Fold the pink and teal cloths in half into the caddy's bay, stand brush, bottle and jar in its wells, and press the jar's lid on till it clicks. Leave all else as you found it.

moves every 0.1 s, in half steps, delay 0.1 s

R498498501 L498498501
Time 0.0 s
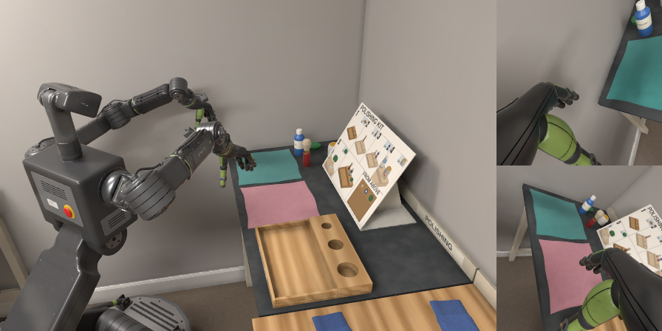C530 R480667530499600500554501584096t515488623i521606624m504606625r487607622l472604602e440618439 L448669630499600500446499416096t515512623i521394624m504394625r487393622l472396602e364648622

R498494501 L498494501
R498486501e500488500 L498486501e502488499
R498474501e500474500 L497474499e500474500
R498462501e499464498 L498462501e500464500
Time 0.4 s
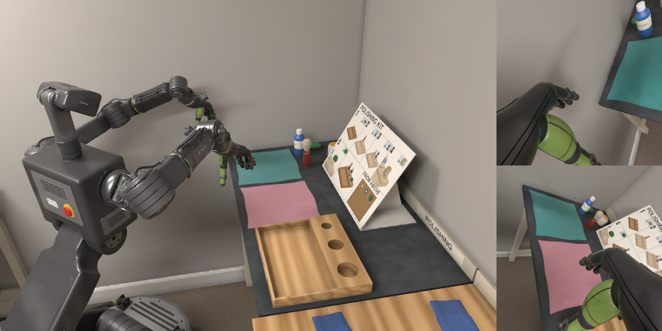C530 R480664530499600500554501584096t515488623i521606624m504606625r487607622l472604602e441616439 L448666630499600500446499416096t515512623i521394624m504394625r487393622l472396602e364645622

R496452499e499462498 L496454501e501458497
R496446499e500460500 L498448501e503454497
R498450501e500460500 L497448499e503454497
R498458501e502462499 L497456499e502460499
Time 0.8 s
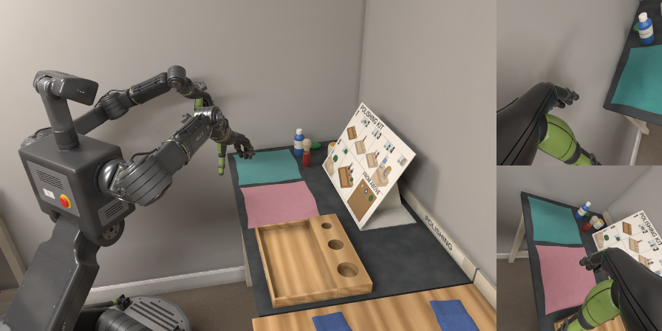C530 R480653530499600500554501584096t515488623i521606624m504606625r487607622l472604602e440607439 L448655630499600500446500416096t515512623i521394624m504394625r487393622l472396602e364635622

R498460501e502460499 L498462501e500460500
R498456501e500458500 L498456501e502456499
R498458501e500458500 L496456501e502458499
R497454499e500460500 L496456499e502458499
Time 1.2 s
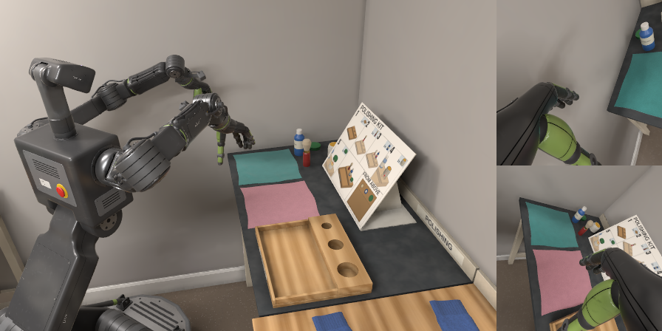C530 R480645530499600500554501584096t515488623i521606624m504606625r487607622l472604602e441600439 L448647630499600500446499416096t515512623i521394624m504394625r487393622l472396602e364628622

R497458499e500462500 L497460499e502460499
R498458501e500462500 L497458499e502460499
R496460501e502462499 L497460499e502462499
R496456499e500460500 L496456501e502458499
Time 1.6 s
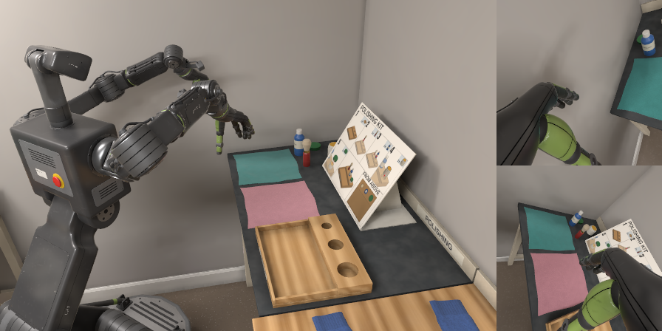C530 R480635530499600500554501584096t515488623i521606624m504606625r487607622l472604602e441589439 L448638630499600500446499416096t515512623i521394624m504394625r487393622l472396602e364617622

R497458499e499460498 L496458501e502460499
R497458499e500460500 L496458499e502460499
R496460499e502462499 L497462499e502460499
R496470499e502462499 L497470499e501466502
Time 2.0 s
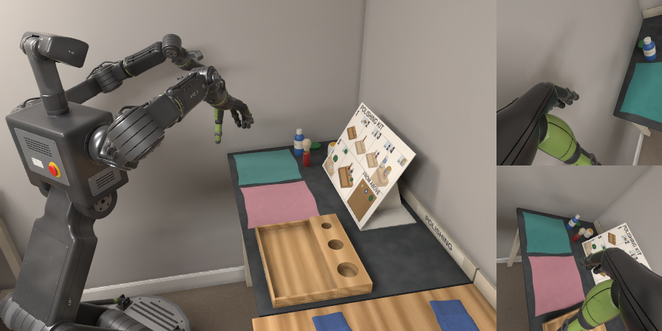C530 R480626530499600500554501584096t515488623i521606624m504606625r487607622l472604602e440580439 L448629630499600500446499416096t515512623i521394624m504394625r487393622l472396602e364608622

R497482499e500474500 L497482499e500480500
Re500492500
hold
hold
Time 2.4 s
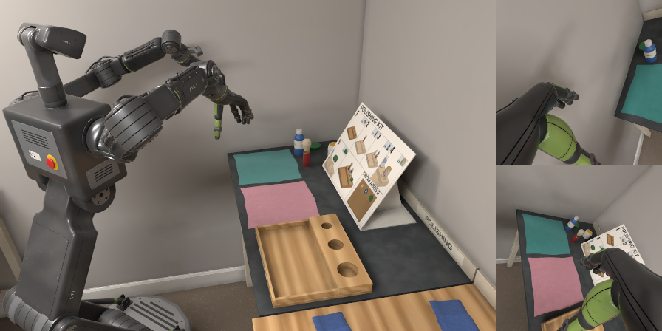C530 R480625530499600500554501584096t515488623i521606624m504606625r487607622l472604602e440576438 L448627630499600500446499416096t515512623i521394624m504394625r487393622l472396602e364606622

hold
hold
B500499498
B501497492
B502494482
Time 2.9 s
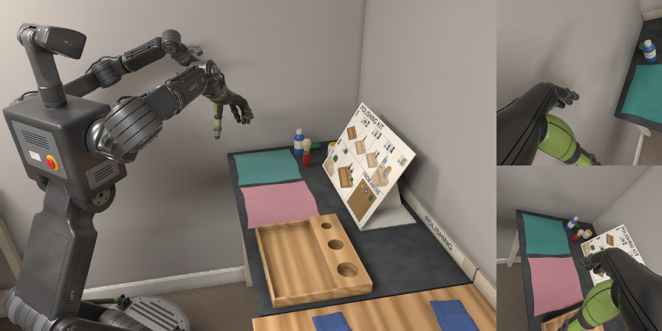C530 R480625530499600500555501584096t515488623i521606624m504606625r487607622l472604602e440576437 L448627630499600500445499416096t515512623i521394624m504394625r487393622l472396602e365606622

B504491472
B505488463
B505485454
B506482446
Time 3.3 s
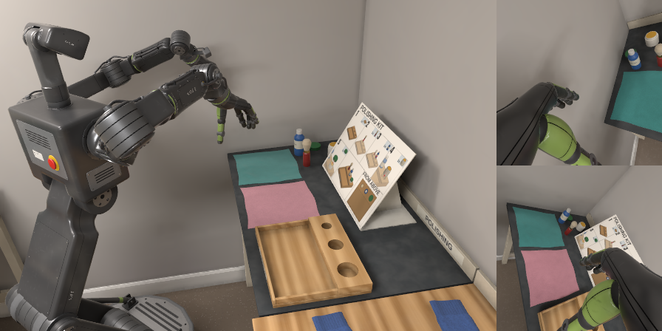C530 R485625517499600500562501578096t515488623i521606624m504606625r487607622l472604602e436576428 L463627620499600500438499422096t515512623i521394624m504394625r487393622l472396602e382606619

B507479439
L496496499 B507477433
B508475428
B508474424
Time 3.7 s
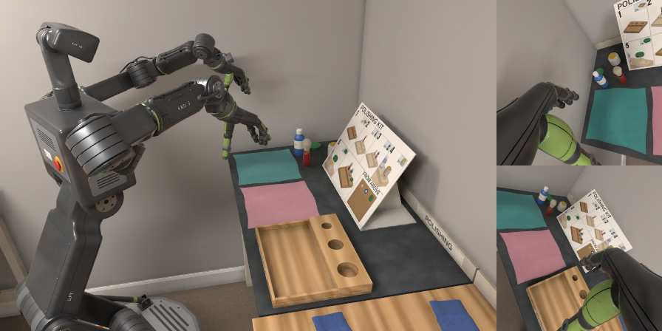C530 R491625490499600500576501565096t515488623i521606624m504606625r487607622l472604602e425577410 L489627595499600500424499435096t515512623i521394624m504394625r487393622l472396602e411606609

B508474422
B508473421
R494496502 B508473421
B508474421
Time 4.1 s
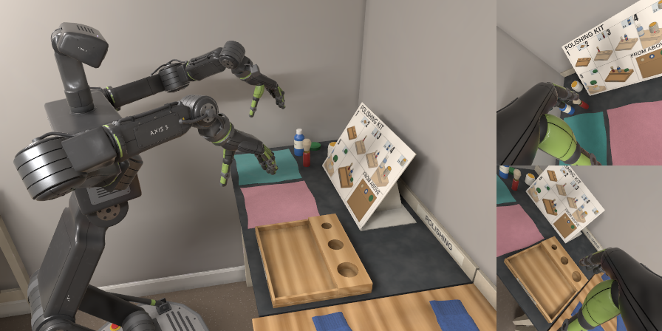C530 R492625455499600501589501545096t515488623i521606624m504606625r487607622l472604602e408576393 L515627557499600500411499455096t515512623i521394624m504394625r487393622l472396602e442606590

B508475424
B508476429
B507478434
B507480440
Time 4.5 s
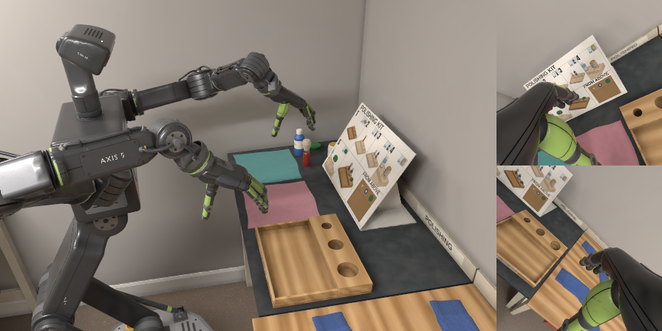C530 R484625422499600501597501524096t515488623i521606624m504606625r487607622l472604602e390576382 L530627517499600500403499476096t515512623i521394624m504394625r487393622l472396602e465606567

B506482447
B505485455
B504488464
B504491473
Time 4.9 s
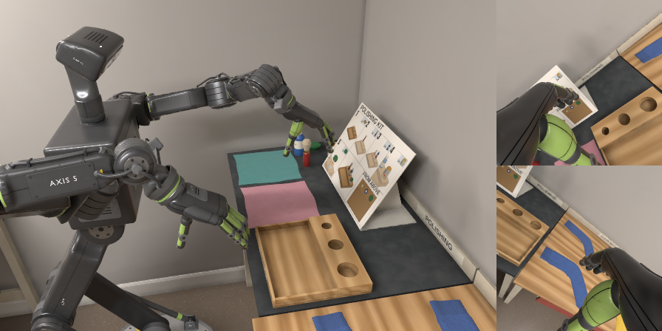C530 R475625402499600501600501508096t515488623i521606624m504606625r487607622l472604602e377576377 L534627488499600501400499492096t515512623i521394624m504394625r487393622l472396602e477606549

B502494483
B501497492
hold
hold
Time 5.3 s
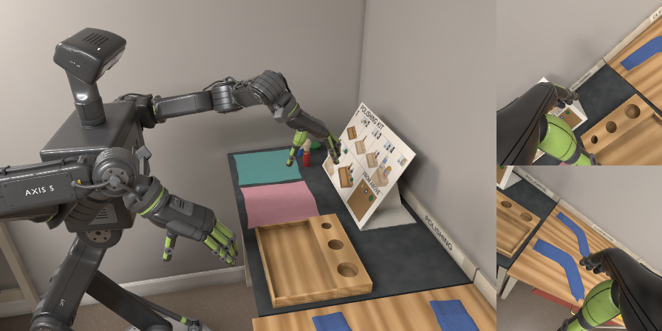C530 R472625396499600501600501504096t515488623i521606624m504606625r487607622l472604602e374576376 L535627480499600501400499496096t515512623i521394624m504394625r487393622l472396602e480606544

hold
hold
hold
hold
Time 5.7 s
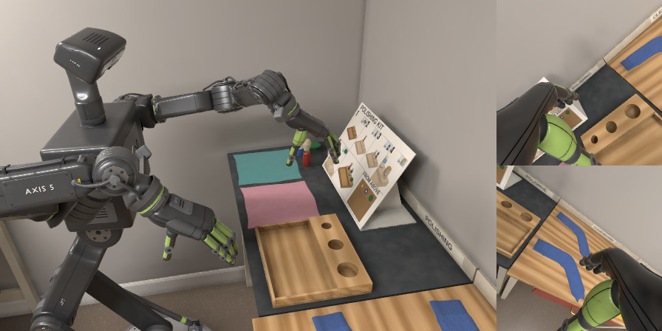C530 R472625396499600501600501504096t515488623i521606624m504606625r487607622l472604602e374576376 L535627480499600500400499496096t515512623i521394624m504394625r487393622l472396602e480606544

Li498500500m500512501r500507501l500501501
Li496500500m500543488r500533498l502518507
Li495500500m501558464r502561474l505549500
Lm502541455r502553453l507561474
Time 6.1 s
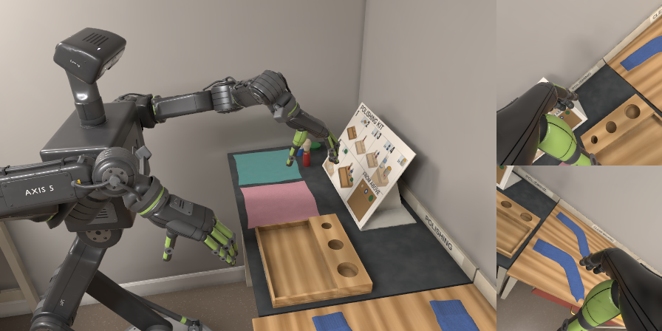C530 R472625396499600501600501504096t515488623i521606624m504606625r487607622l472604602e374576376 L535627480499600500400499496086t515512623i518395624m504427619r487419621l473409608e480606544

Li498500500m502517468r504527453l505541452
Lm501504487l503513463
Lm500502493r500501492l500500484
Lm500500495r500500498l500499496
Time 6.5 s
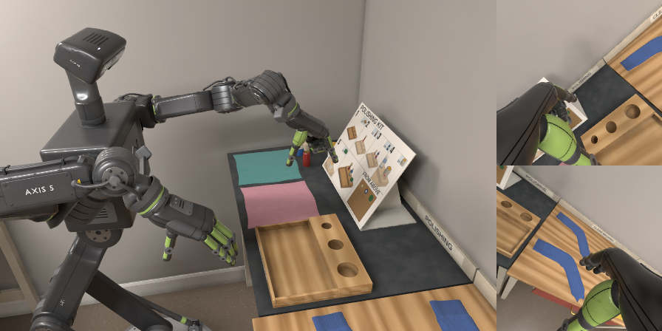C530 R472625396499600501600501504096t515488623i521606624m504606625r487607622l472604602e374576376 L535627480499600500400499496072t515512623i515395624m506456578r490460570l479462564e480606544

Rm500499500 Lm500500497r500500498l500499497
Ri498500500m500488501r500494501l500499500 Lr500500498l501500498
Ri496500500m500457488r500467498l502482507 Lr500500498
Ri495500500m502443464r502439474l505451500 Ll500500499
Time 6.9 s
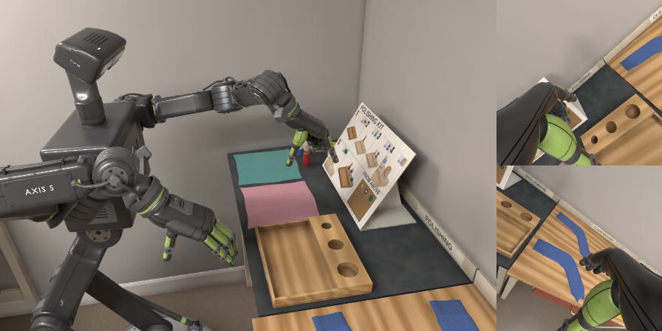C530 R472625396499600501600501504096t515488623i520606624m504597626r487601622l472602603e374576376 L535627480499600500400499496072t515512623i515394624m506456574r490460568l479461560e480606544

Rm502459455r502447453l507439474
Ri498500500m502483468r504473453l505459452 Lr500499499
Rl503487463
Rm500498493r500499492l500500483
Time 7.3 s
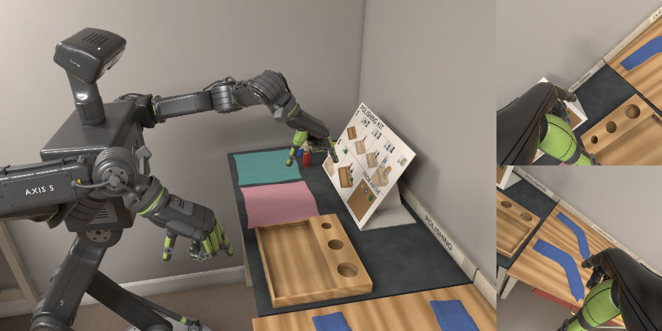C530 R472625396499600501600501504072t515488623i515605624m506544580r490540573l479537569e374576376 L535627480499600500400499496072t515512623i515394624m506456574r490460566l478461560e480606544

Rr500500498
Rm500500497r500500498l500501497 L497498503
Rr500500498l501500499 L498502505498502501500
Rr500500498l501500499 L498510507497504503500
